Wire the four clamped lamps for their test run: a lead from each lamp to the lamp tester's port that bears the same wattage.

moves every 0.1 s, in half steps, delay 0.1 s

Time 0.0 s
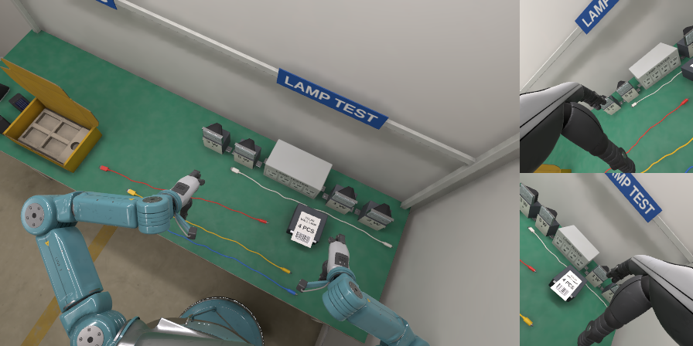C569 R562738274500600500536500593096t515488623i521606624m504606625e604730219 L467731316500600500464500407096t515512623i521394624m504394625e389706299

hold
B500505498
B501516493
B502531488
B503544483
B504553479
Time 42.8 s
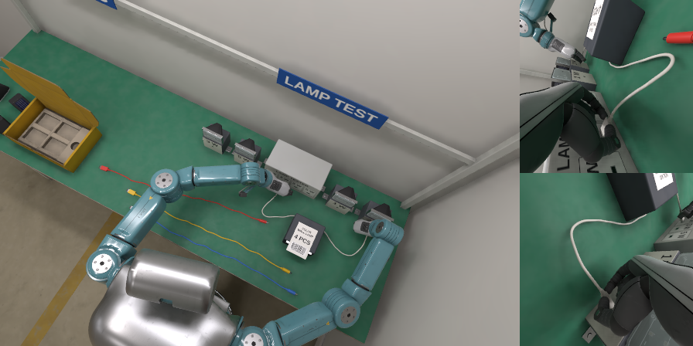C569 R624815310556582511422547541002t518534606i518557608m507545564e580780243 L542815354522589540411501546005t518468606i518440607m506455563e441775340

Ri502493496
Rt500507497i502492495
Rt500508497 Li501508496
Rt501513494i502487492m500500501 Lt500487494i501513493m500500501
Rt501519489i503482487 Lt501480489i503518488
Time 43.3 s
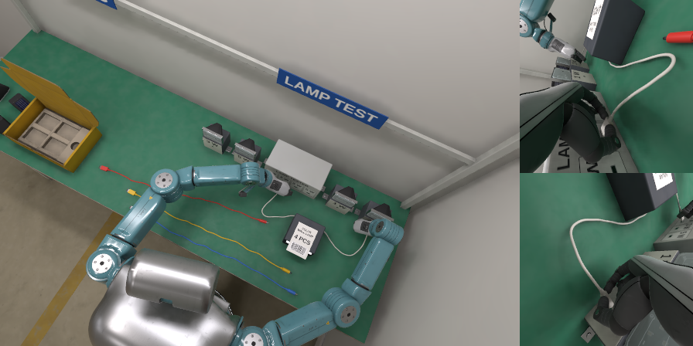C569 R624815311556582511422547541001t518535606i519557607m507545563e580780243 L542815354522589540411501546005t519468606i519440607m506455563e440775340

R503502504t502520488 L501502506503500504500
Ri505481486m500500499 L502502508506500511500t501479488i504519488m500500499
R503500505 L502502510
R504500507 L500502510497498496500
R504500509 L498504513493498487500
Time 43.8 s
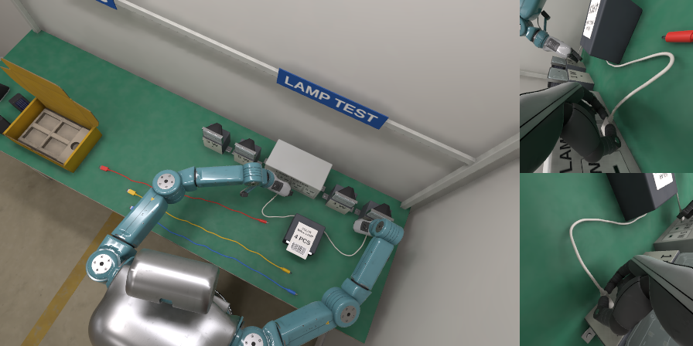C569 R625816311555583511422547540001t519535606i519557607m507545563e579780244 L542815354518589542411496546005t519468607i519440607m506455563e442774339

R506498511 L501504514491500484500
R506498511
R506500509 L503502514502500502500
R504498509 L503502514506498509500
hold
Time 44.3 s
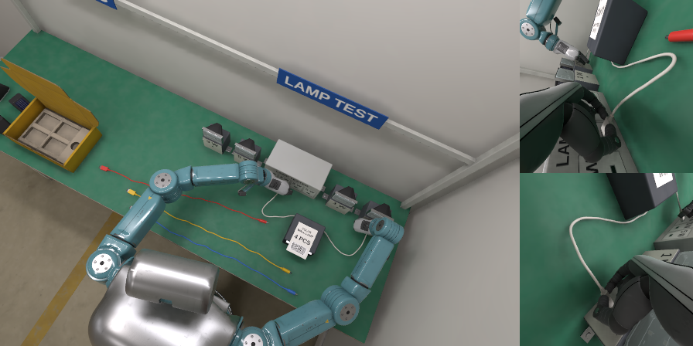C569 R625816311555583510422547540000t519536606i518557608m507545563e579780245 L542815354524589539412503547005t520467606i519440607m506455563e441775339

hold
L501504514
hold
Rt500515492i504484489 Lt499484491i502515491
R503500504t500505498i501494497 L500502508t500494498i501506498
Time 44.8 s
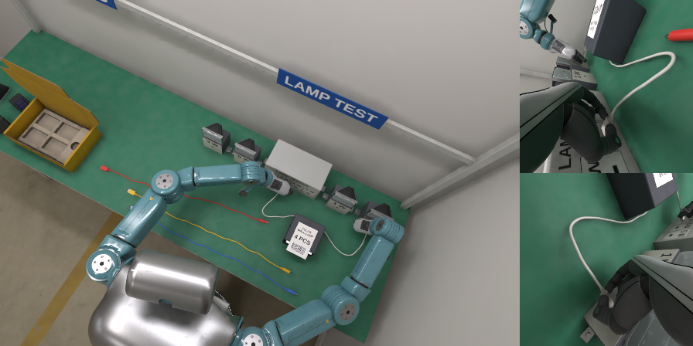C569 R625816311555583510422547540000t520536606i518557608m507545563e579780245 L542815354522589540411501546005t520467606i519440607m506455563e441775339

R502500500500500500500t500499500i500501500 L500502500500500500500t500501500i499500500
Rt500498500 L501500496t500502500i498499500
R500500500t500498500i500502500 L500500498t500503501i499498500
R499502496502500500500t500497501i500502500 L497502496t500502500i500498500
R498502490504498499500 L494504491
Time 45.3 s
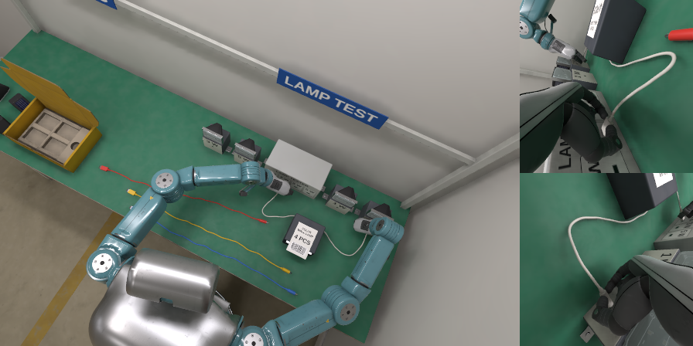C569 R625816311555582511422547540004t520533606i518559608m507545563e580780244 L542815354522589540411501546009t520470607i519438608m506455563e441775340

R497502484507496496500t500499500i500502500m500500501 L491504484498500502500
R494500479511494494500t499501500m500499505 L488506480497500505500e491492506
R492500481509496494500e510512451 L491504484t499500500i499499500m500501505
R496500489505498497500t499500500m500500506e506502470 L494502491m500501506
Rt499500500m500500506 L497502496t498500500i499499500m500499507
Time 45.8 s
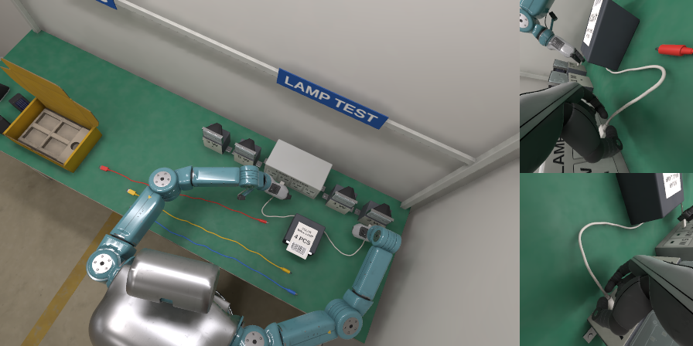C569 R624815307558579518422548541005t519533607i518561608m507544568e582783234 L540816350520590539411500546009t519471607i518437608m506456566e439774341

Rm500500505 Lm500500506
Rm500499504 Lm500500505
hold
Lm500500502
Rt499505500i500495500 L498498500t500495500i500505500
R498500500 L496496501m500500501
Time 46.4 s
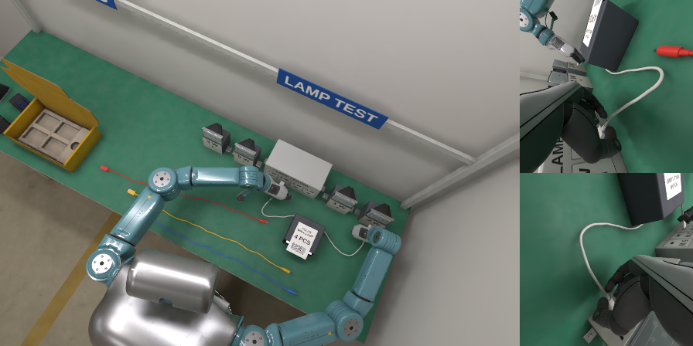C569 R624816307558579519422548541004t518533607i518561608m507543574e582783233 L540816350520590539411500546009t518470607i518436608m506456573e438774341

Rt500504500i501495500 L496496503i501505500
Ri501495500 Lt500498500i501505500
Ri500495500 L498500500i501505500
R503500504t500501500i500495500 Lt500498500i500505500
R504498507t500501498i500496498 L500500502t500497500i500505500
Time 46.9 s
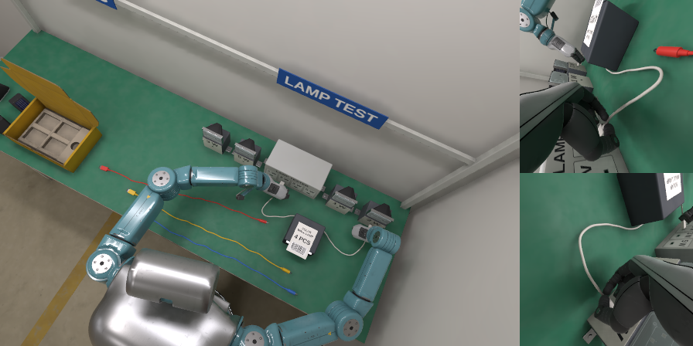C569 R623816307558579519422548541000t518537607i519555609m507543574e582783233 L539816350520590539411500546000t518465607i519443608m506456574e438774341

R504498509t501508495i502490494m500500498 L505502503i500505499
R504498509t501514491i503486490m500500497 L507502505t500497500i501505499
R504498511t501516491i503485490m500500497 L507502507t500501499i501505498
R503498516m500500497 L506502511t500497498i501503498
R504498518t501516491m500500497 L505502515t501491495i502508495m500500497
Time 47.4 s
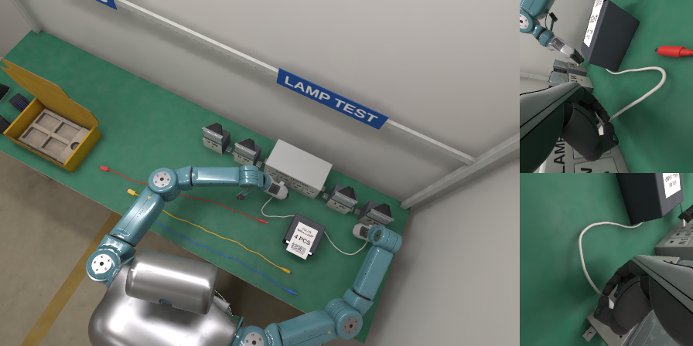C569 R624815308558579518422548541000t518536607i519553609m507543571e581783236 L540816350520590539411500547000t518464607i519449608m506456574e439774340

R506498519m500500497 L504502518t501485493i503512492
R506500521m500500497 L504502520500498500500t501485492i503513491m500500497
R504498522 L504502522m500500497
R504498522m500500497 L504502522m500500497
Lm500500497
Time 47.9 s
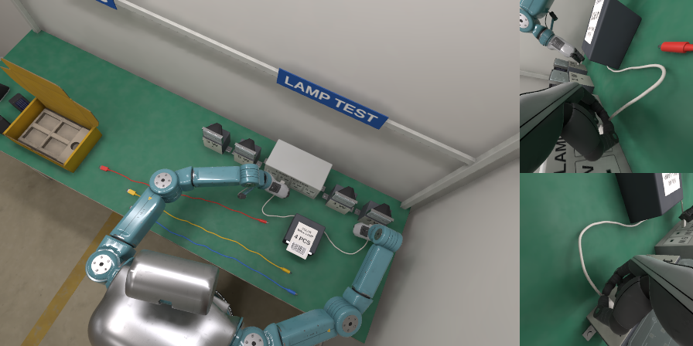C569 R625815309558580517422548541000t519536607i520553608m507543566e581782237 L541816351520590538411500546000t519462605i519450607m506456570e440775340

L502502522m500500497
Rm500501498 Lm500500497
Lm500500497
hold
Rt501518489i503484488m500501500 Lt501484491i503514490m500499498
R503500524t502524484i504479483 Lt501482490i504516488
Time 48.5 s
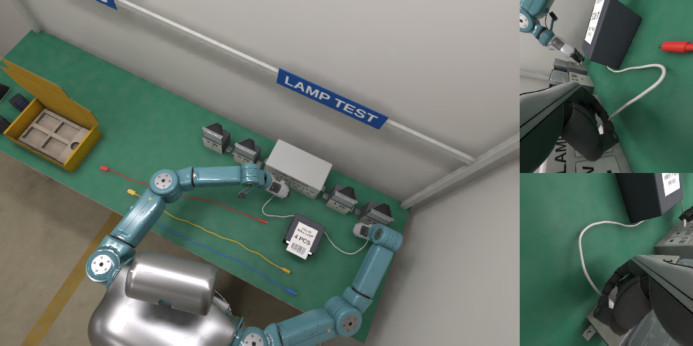C569 R625815309558580517422548541000t519536607i520553608m507544563e581782237 L541816351520590538411500547000t519462605i519449607m507456565e440775340

R501500524m500501500 L503504524
R501500526i505478483 L505504524t501482489i504517487
R502502522t502524483 L505504525t501481489
hold
L502502528t501480488i504518486
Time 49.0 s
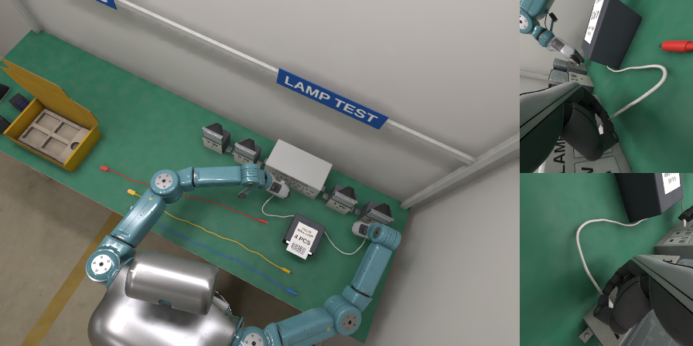C569 R624816310558579518422548541000t519537607i519553608m507545563e581783238 L541816352520590538412500547000t520461605i520449607m507455564e441775339

hold
R506498519
Lt501479487i504519485m500500499
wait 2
R505498513t501521487i504481486m500500499 L502502520t501482490i504517488
R506498507t500517490i503484489 L502502512t500486492i503514491m500500499
R504500501t500513493i503487492 L501502506t500489495i502510494
R501500496t500511494i502489493 L498500498t500491496i502508495
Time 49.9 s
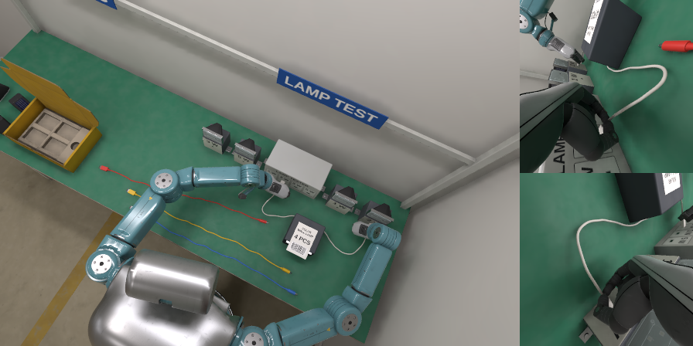C569 R624816310558579518422548540000t519537607i519553608m507545562e581783237 L541816351520590539411500546000t519462605i519449607m507455562e440775340

R501500494t500509495i502491494 L497500496t499493497i501507496
R499500494t500508496i502491495 L497502496t499494497i501507496
Rt500507496i502492495 Lt499497499i500504498
Rt500506497i501493496 L499500494t498498499i496502498m500500502
hold
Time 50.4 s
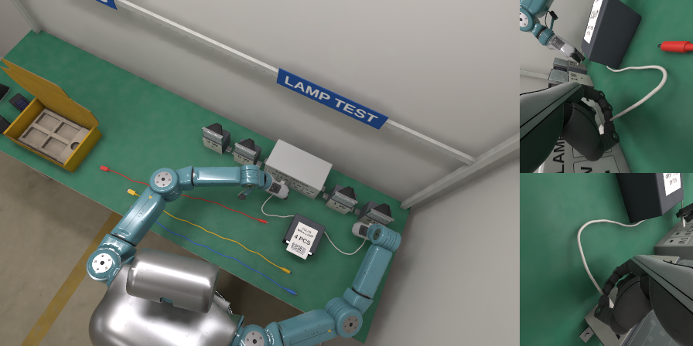C569 R624816309558579519422548541000t518537607i520552609m507545562e582783236 L541816351520590539411500546000t519462606i520449608m507455562e440775340

Lt499497499i499504497m500500502
R499500496i501494496 Lt500496499i501505497
Rt501505497i501495496m500500501 Lt500497499i501503497m500500502
Rt501500499i500502498m500499505 Lt500502500i500496499m500501505
Rt500495501i499508499m500498509 Lt500508501i499489499m500503506
Rt501494500i499510499m500499506 Lt499509501i498487500m500500505
Rt500494500i499509500 Lt500508501m500500502
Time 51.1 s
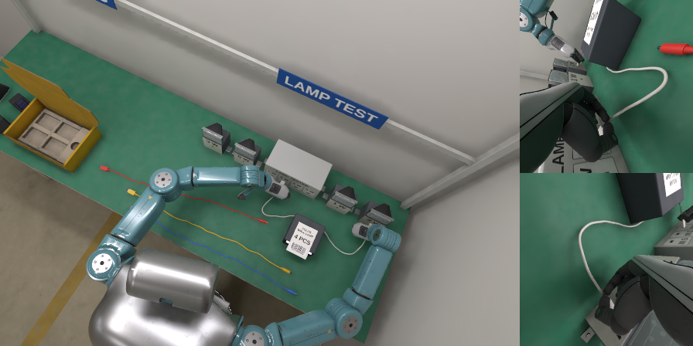C569 R624816309558579518422548541001t517535607i518558608m507543569e582783235 L541816350520590539411500546002t518466606i519441607m507457569e440775340

Ri499504500m499500502 Lt500504500i499495500m499499504
Ri500501500m499500505
Lm500500503
Rm500500502
Rm500500501
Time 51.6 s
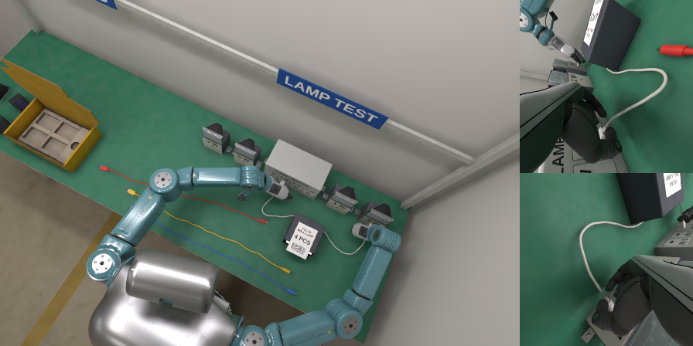C569 R624816309558579519422548541008t518530606i518564608m506543574e582783235 L541816350520590539411500546012t518472607i517434608m506457574e440775340

R498496500 L500496500
R492486500 L499486496
R487470495 L496470493
R483454487 L491454487
R487446478 L488446482
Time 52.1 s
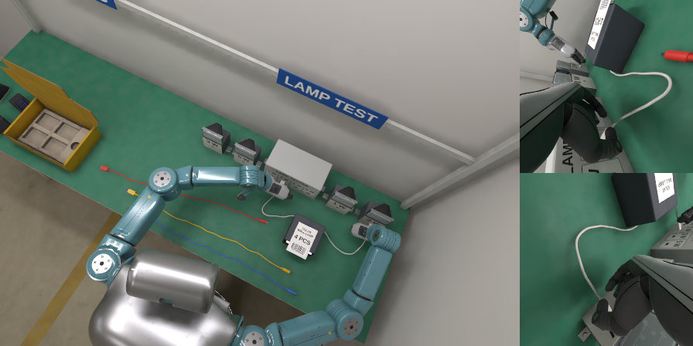C569 R622812308558579518422548541008t518530606i518564608m506543574e582783234 L540812349520590539411500546012t518472607i517434608m506457574e439773340

R494446469 L485446478
R500456469 L486456480e489470506
R501470477 L491470486
R500484490 L494484493
R501494496
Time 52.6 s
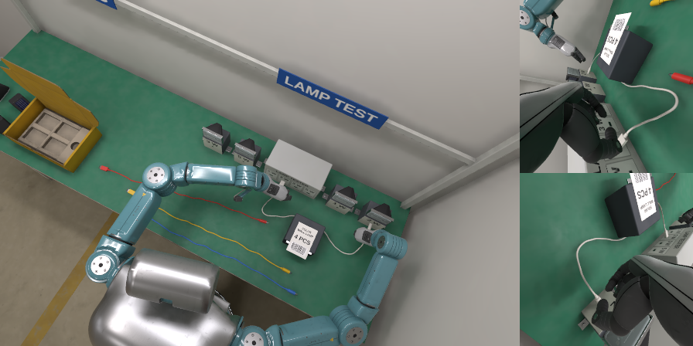C569 R621800301558579519422548541008t517530606i518564608m506543574e583779230 L537801345520590539411500546012t518472607i517434608m506457574e436766342

L500498500
hold
hold
R480496500502506502500
R458488503505512503500
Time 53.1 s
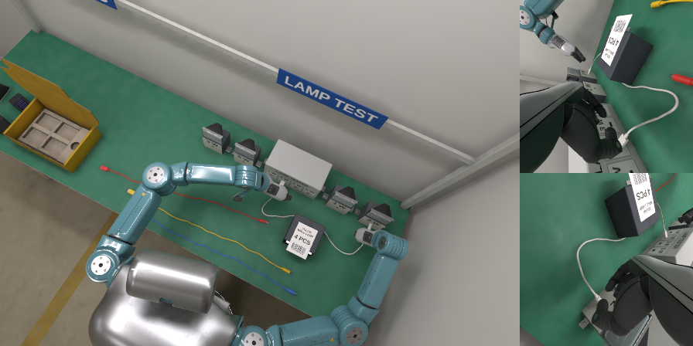C569 R619800301558579518423547542008t517530606i518564608m506543574e584779229 L537800345520590539411500546012t518472607i517434608m506457574e436766342

R437482503509520502500
R421478502511526504500
R409474502511532506500e503500475
R403472503512532508500
R401472504512532508500
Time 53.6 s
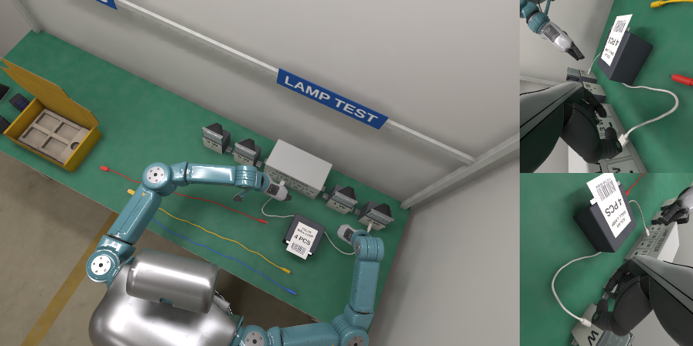C569 R601794301559580512433541561008t517530606i518564608m506543574e584780224 L537800345520590539411500546012t518472607i517434608m506457574e436766342

R402472502514534507500
R402472502514534507500
R403472503512532508500
R401472504512532508500
R401472504514534507500e495474546
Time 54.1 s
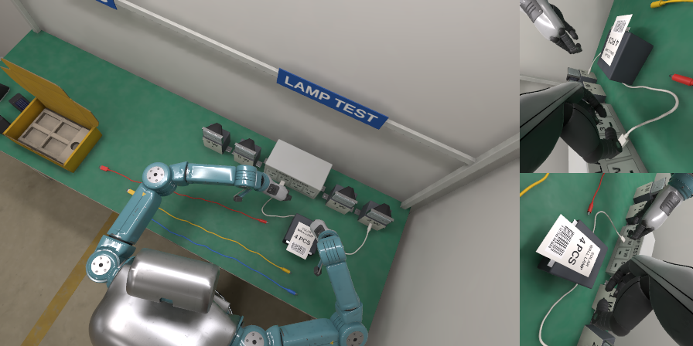C569 R572786302557582503454528584008t517530606i518564608m506543574e583779230 L537800345520590539411500546012t518472607i517434608m506457574e436766342

R403472503514534507500e496450542
R402472502512534508500e493436546
R402472502512534510500e485428556
R403472503512534508500e478420562
R403472503514532507500e468416564
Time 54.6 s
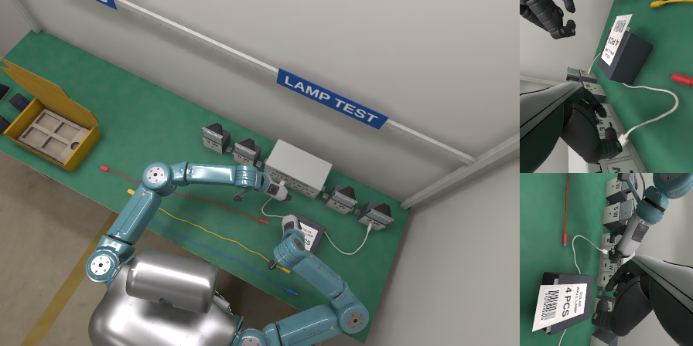C569 R549780302553585497479516596008t517530606i518564608m506543574e582767240 L537800345520590539411500546012t518472607i517434608m506457574e436766342

R402472502514532507500e457408562
R402472502512534508500e446398558
R403472503512534508500e433392550 Le500502500
R411474502512530508500e426400539
R420476500511526506500e428412527
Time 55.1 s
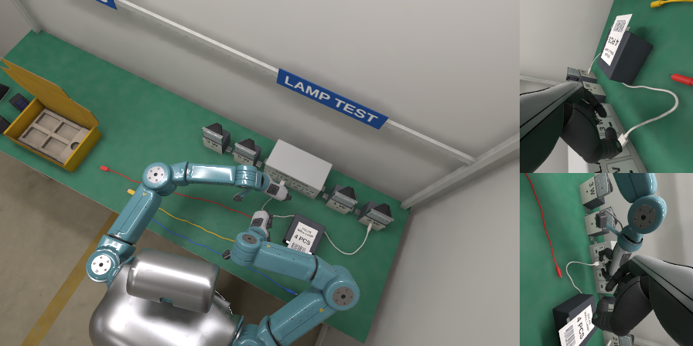C569 R521772303546588492510504599008t517530606i518564608m506543574e565736258 L537800345520590539411500546012t518472607i517434608m506457574e436766342

R439482500509522506500e437428513
R456488503507516505500e452446504
R478492500e475472499
R492498500500502502500
hold
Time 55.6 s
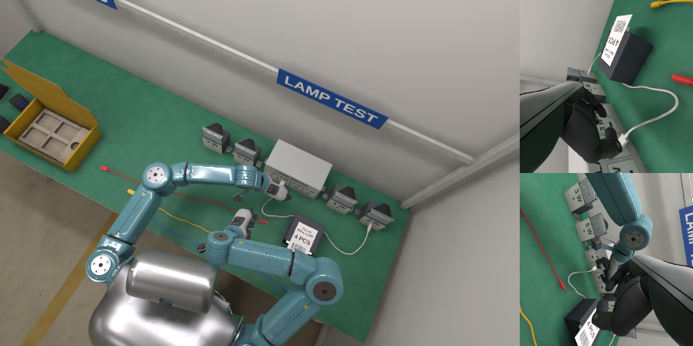C569 R511769303543590491522500598008t517530606i518564608m506543574e554725260 L537800345520590539411500546012t518472607i517434608m506457574e436766342

hold
hold
B498498495
B493496481
B487493465
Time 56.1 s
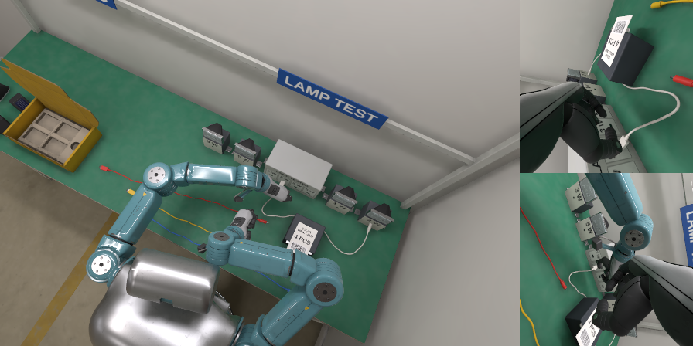C569 R513769300542590489524500597008t517530606i518564608m506543574e556725256 L540801341521590538412500548012t518472607i517434608m506457574e440766341

B484491455
B485491458
B490494472
hold
hold
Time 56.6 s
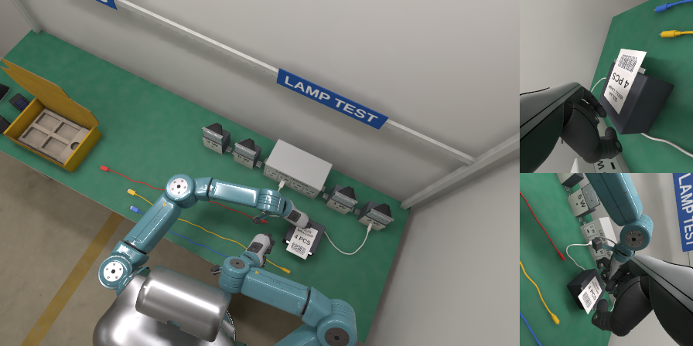C569 R523769282540590485536500593008t517530606i518564608m506543574e560725234 L555800320525590536419500558012t518472607i517434608m506457574e455766332

hold
hold
hold
hold
R501504504t500498500i500502500 L481502506500494500500t500502500i500499500
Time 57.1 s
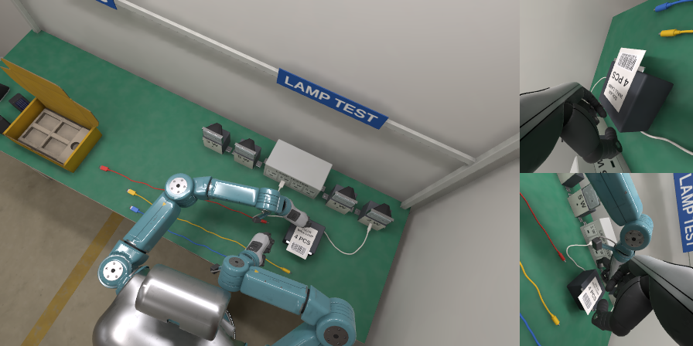C569 R523769283541590485535500594008t517530606i518564608m506543574e560725235 L554800321525590535418500558012t518472607i517434608m506457574e455766333

R500510508t500497500i500503500e496494499 L457502511500488500500t500503500i500498500
R499516515e492490500 L435504519500482500500
R499520516e492492502 L417506523500476500500
R500522518 L405506525500472500500t499500500
R500524520 L400508529500472500500
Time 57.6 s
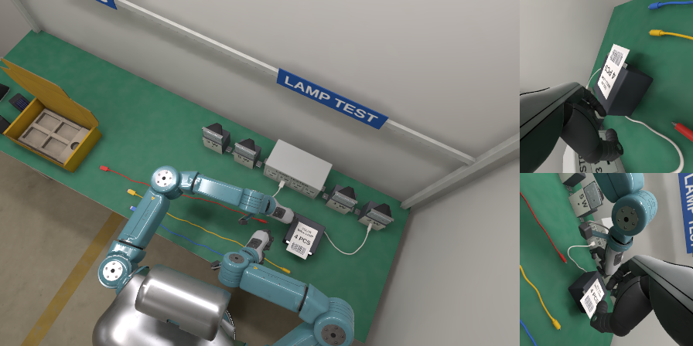C569 R523773286541590485535500594013t518527606i518567608m506543574e559724235 L539801325520590539411500545016t518475607i517432608m506457574e443765339

R500524520500498500500 L400508529498472502500
R500524520 L399508527498470502500
R500526520 L400508529500470502500e415496513
R500526520 L398508529500470502500e410496510
R500524520 L398506529500470500500e413500503
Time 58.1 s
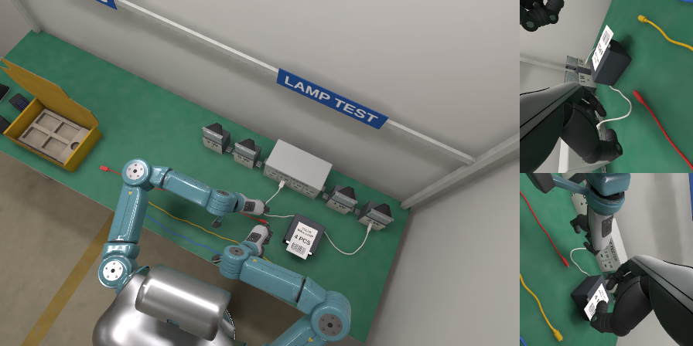C569 R523780292541590485535500594013t518527606i518567608m506543574e558727240 L509803334508590543401500517015t517474607i517432608m506457574e415766346

R500524520 L400508529500470500500e412504498
R500524520 L400508529498470502500e412500491
R500524520500498500500 L400508529498470502500
R500524520 L400508529500472502500
R500526520 L400508529500472502500
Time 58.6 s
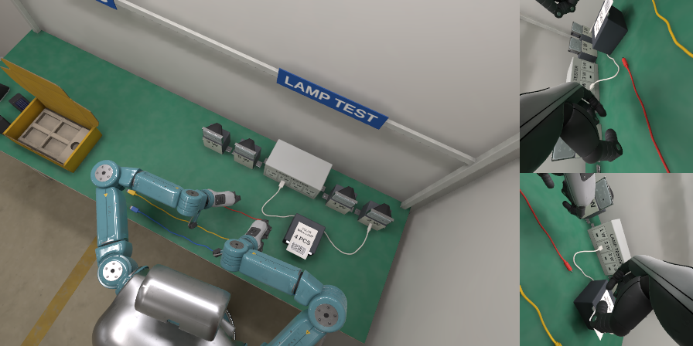C569 R523786298541590485534500594013t518527606i518567608m506543574e557731245 L482806341496590543400501490015t517474607i517432608m506457574e391767343

R500524520 L398506529500470502500
R500524520 L398508529500470500500
R500524520 L398508531500470500500
R500524520 L408506531498472502500
R500524520 L443504520498482502500
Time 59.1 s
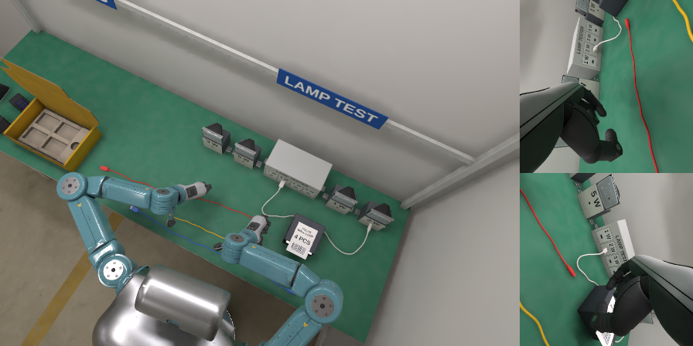C569 R523793303541590485534500594013t518527606i518567608m506543574e556735249 L455807349485590541407500464015t517474607i517432608m506457574e368768332

R502524518500498500500 L479502508
R502514512
R501506504
hold
hold
hold
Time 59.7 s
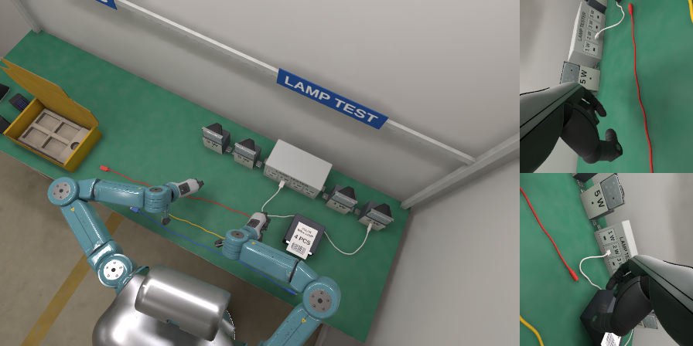C569 R523796306541590485533500594013t518527606i518567608m506543574e556737251 L452808350483590540408500462015t517474607i517432608m506457574e366768330

R499516515 L491494514500498500500
R500534529 L479486529500494500500
R499554545e485526528 L463480546500488500500
R501564555502498500500 L446478556500482500500
R501560553 L426484556500476500500
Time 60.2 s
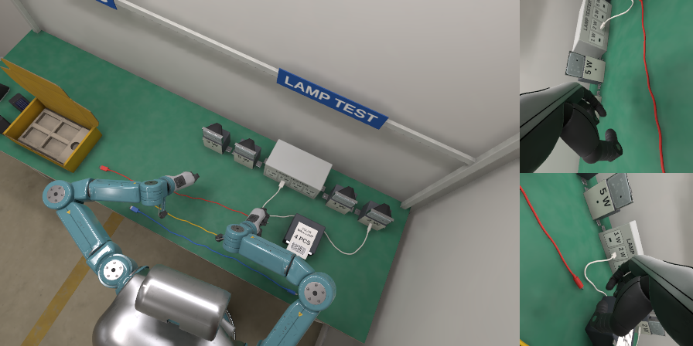C569 R523806314541590486533500594013t518527606i518567608m506543574e553743256 L445804359480590538411500454015t517474607i517432608m506457574e361768326

R500550541 L410492549500474500500
R499530525 L399502537502472500500
R498514513 L397512523500470500500e446506435
L395516515500470502500
L395518515500470502500
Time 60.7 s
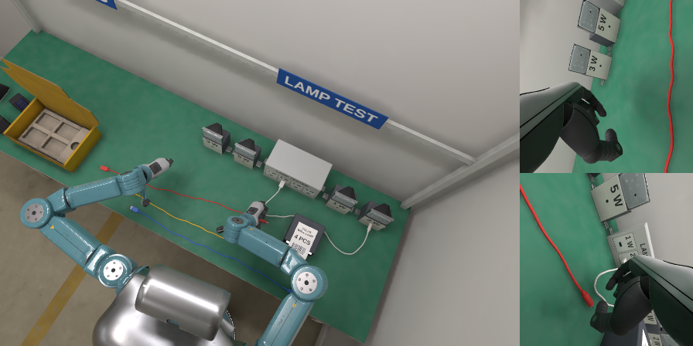C569 R523814321541590486532500595013t518527606i518567608m506543574e550748260 L419805368471590532426500433015t517474607i517432608m506457574e347768310

L393518514500470502500
L393518514500470500500e468502431
L393518514500470500500e475506438
L393518516500470500500e478504441
L395518513500470502500e483500448
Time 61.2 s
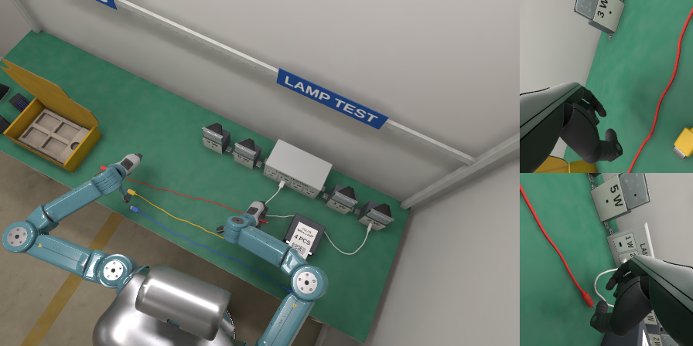C569 R523813321541590486532499595013t518527606i518567608m506543574e550748260 L390810371464590523447500415015t517474607i517432608m506457574e339769293

L396518513500470502500e490500459
L413516512500476500500e494502469
L433510510502482500500
L456508507500488502500
L476504503500492502500
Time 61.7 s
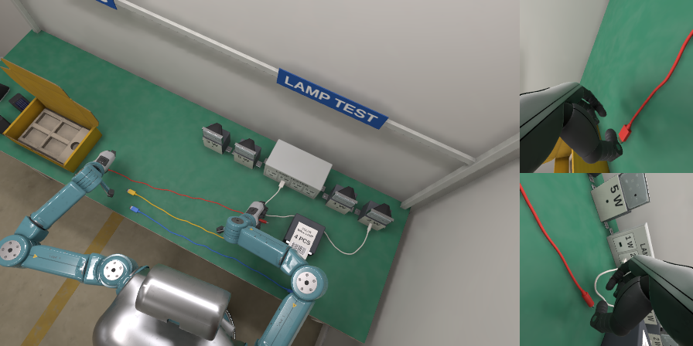C569 R523814321541590486532499595013t518527606i518567608m506543574e550748260 L369813374459590515464500407015t517474607i517432608m506457574e338769285

L490502500
hold
hold
hold
R502514500 L502514500
R502532500 L502530500500498500500
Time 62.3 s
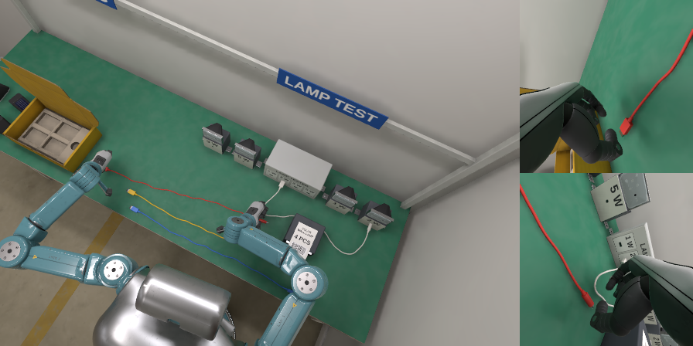C569 R523813321541590486532499595013t518527606i518567608m506543574e550748260 L368814374459590515466500406015t517474607i517432608m506457574e337769284

R502546500 L502544500
R500548500e499522506 L502550500
R500538500500498500500e497512505 L502538498
R500522500e500510502 L500522500
R500510500e504506499 L500510500
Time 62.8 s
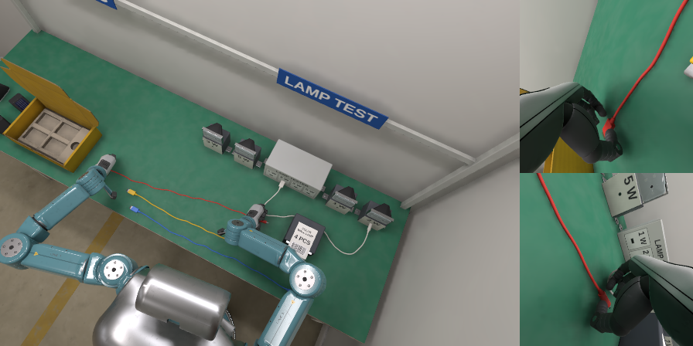C569 R523824321542590487532500595013t518527606i518567608m506543574e550754262 L368824373459590515467500406015t517474607i517432608m506457574e338769286

hold
Ri499500500
hold
Ri499500501 Lt500501500i499499501
Rt500505501i500496501 Lt501495500i501504501
R500504500498502500500 L498502498500498500500
Rt500504500i500495500 L498504498i501505500
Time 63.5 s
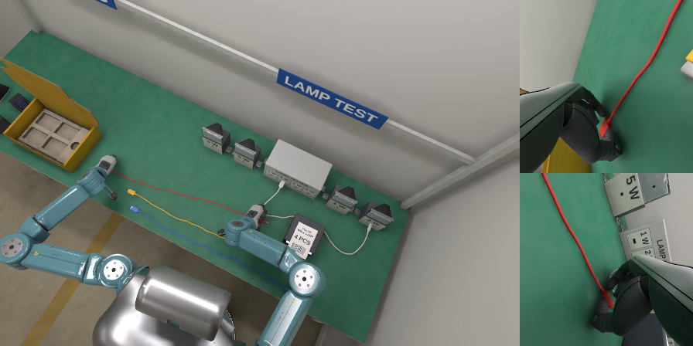C569 R523824321541590487532499595010t517529607i517566608m506543574e550754262 L368824374459590515467501406013t517472607i517433608m506457574e338769286

Rt501502500i501495500 L498504498498498500500i500505500
Ri501495500 Lt500499500i500505500
R499506496t500502500 Lt500499500i500505500
Rt500502500i500495500 Lt500498500i501505500
Rt500503500i500495500 Lt500497500i501505500
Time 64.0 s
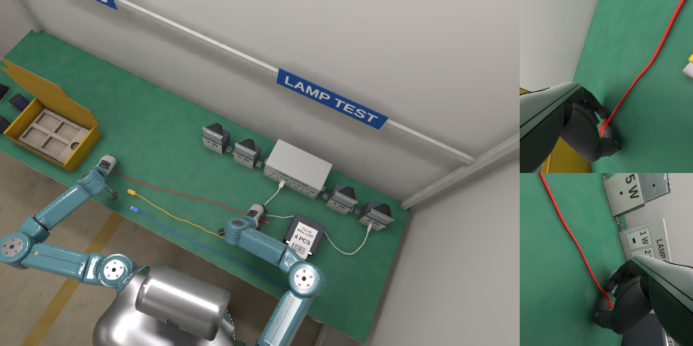C569 R524824321541590487532499595005t517533607i518562608m506543574e550754262 L368824374459590515468500405007t518469607i518438608m506457574e338769286

R499502496i500495500 L499500496t500500499i500502499
R499496496t500503500i501495500 L499494496t501497498i501504498m500500498
R500486498498500498500i501495500 L500484498500500502500t501493496i501507496m500500497e499504496
R498474500498500492500t500500499i500498499 L502472500504500507500t501495498i501505498m500500497e500504500
R496456501495500485500t501504497i501494497m500500498 L504456499505500515500t500498499i500502499m500500497e501498506
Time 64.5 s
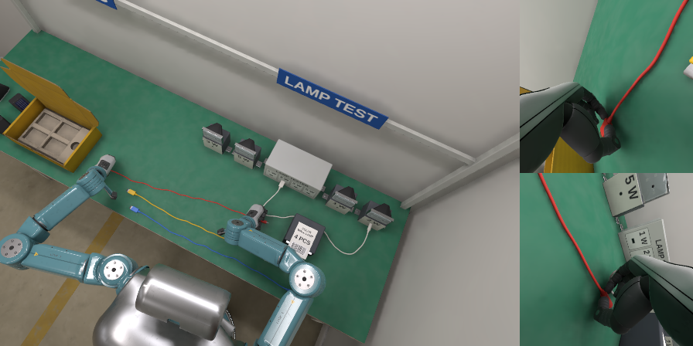C569 R523821321543589486532500595001t517535607i519558609m506543574e549752262 L368821373457589515468500405005t518468606i518440608m507457571e338769285

R492436502492500479500t501508495i501491495m500500497 L506436499506500521500m500500497e502494512
R491416504493500477500t501509495i502491495m500500497e469474510 L509418496507500523500m500500497e503492516
R489404504493500477500t500506497i501494497m500500497e478494511 L511404496507500523500t500497499i501505498m500500497e504492522
R491400504491500477500m500500497e478500511 L512398498507500523500m500500497e508492529
R491396504491500477500t501506497m500500497e467478509 L510396498507500523500t500496498i501506497m500500497e509496535
